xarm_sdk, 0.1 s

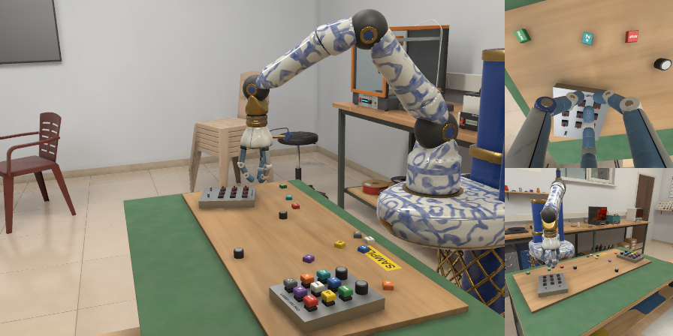R 514 -177 88, 2 -1 -100, 64 77 0, 17, tips 0 -17 147, 14 8 146, -15 8 147. Base. Camera 892 1092 462, -27 -93 -25, -96 28 -4
arm.set_servo_cartesian([514.3, -176.8, 87.5, 179.9, 1.1, 140.5])
arm.set_gripper_position(102)
arm.move_thumb(0.0, -16.7, 146.7)
arm.move_index(14.0, 8.0, 146.3)
arm.move_middle(-14.7, 8.0, 146.5)
base.move(0.0, 0.0, 0.0)

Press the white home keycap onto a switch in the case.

arm.set_servo_cartesian([492.7, -122.7, 88.2, 179.7, 0.5, 120.3])
arm.set_gripper_position(169)
arm.move_thumb(0.0, -21.7, 146.5)
arm.move_index(19.3, 11.0, 146.7)
arm.move_middle(-18.6, 10.8, 146.5)
base.move(0.0, -0.1, 0.0)
